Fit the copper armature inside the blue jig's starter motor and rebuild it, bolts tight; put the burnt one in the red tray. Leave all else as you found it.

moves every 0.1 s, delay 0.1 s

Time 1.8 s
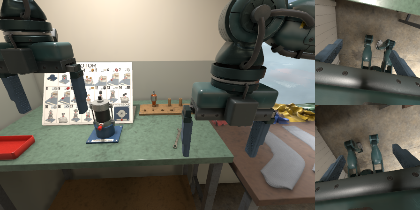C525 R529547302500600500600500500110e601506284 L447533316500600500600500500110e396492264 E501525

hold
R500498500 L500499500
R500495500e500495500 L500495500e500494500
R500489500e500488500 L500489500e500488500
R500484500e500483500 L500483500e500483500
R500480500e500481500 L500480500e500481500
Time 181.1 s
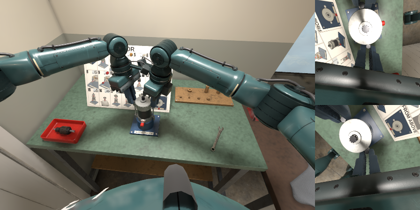C546 R497598350486599509550500587009e568554304 L476599354513599492451500413009e411542310 E506546

R501500499499500499506 L500500500499501500505
L500500500500500500500
hold
R500500500500500501503 L499500500500500500503
hold
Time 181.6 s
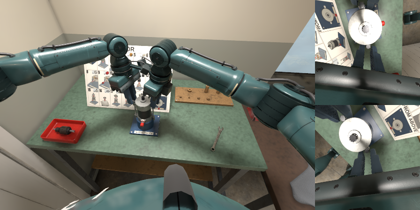C546 R497598349487599508550500587015e567554305 L476599354513599492451500413014e411542311 E506546

R504498498 L495498502
R512494493 L485493506
R519489488500496500522 L478487503500496500525
R521484485500489500500 L477483492500488500500
R520481485500485500538 L478481484500483500540
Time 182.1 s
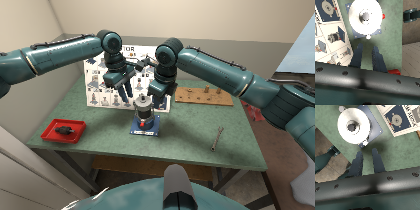C546 R503594346486599507546500589031e576554303 L469595355514599492455500411031e405540307 E506546

R518479484500483500500 L478480480500482500500
R517480485500482500540 L480481480500483500540
R516481487499483499536 L483483482500485500537
R513485490499487500500 L486486486500489500500
R509490492500491500500 L490490490500492500500
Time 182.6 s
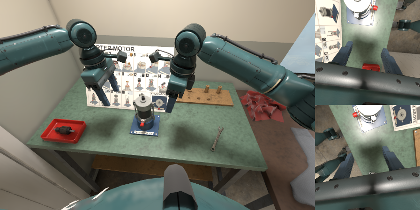C546 R512585338484599503519500598072e584551302 L459586346516599497482500402071e393538299 E506546

R505494495500495500500 L495495494499495500500
L498498498
hold
hold
hold
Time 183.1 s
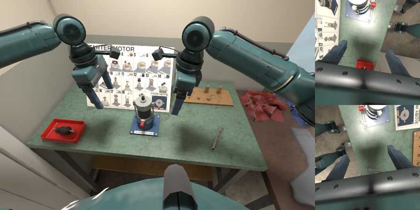C546 R515582336484599502510500599090e587550301 L456583343516599498490500400090e390536296 E506546

hold
hold
hold
hold
hold
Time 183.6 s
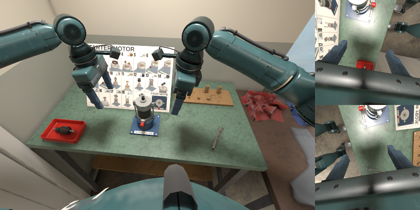C546 R515582336484599502510500599090e587550301 L456583343516599498490500401090e390536296 E506546

hold
hold
hold
hold
hold
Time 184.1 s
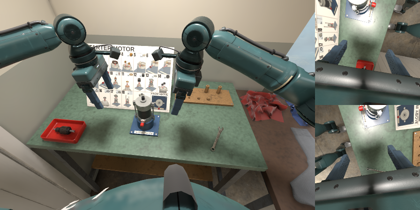C546 R515582336484599502510500599090e587550301 L456583343516599498490500401090e390536296 E506546

done
